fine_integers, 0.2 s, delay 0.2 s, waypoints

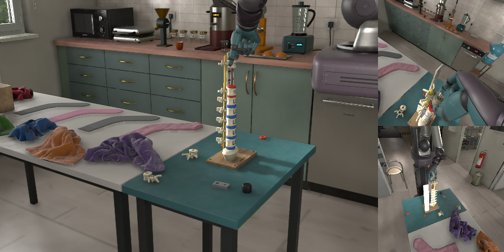R 436 -83 337, 32 4 -95, 12 -99 0, 15, tips 15 26 124, 15 67 125, 6 45 62, -10 43 56, -22 42 51. Base. Camera -64 1127 561, 45 -83 -32, -88 -47 -1
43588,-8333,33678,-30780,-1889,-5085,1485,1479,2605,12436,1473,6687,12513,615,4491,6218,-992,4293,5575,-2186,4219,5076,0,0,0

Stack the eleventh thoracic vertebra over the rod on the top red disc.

43588,-8333,28878,-30793,-1815,-5094,10,1637,4238,12013,1722,5201,12142,617,4420,6297,-1003,4319,5560,-2151,4219,5073,12,-3,0
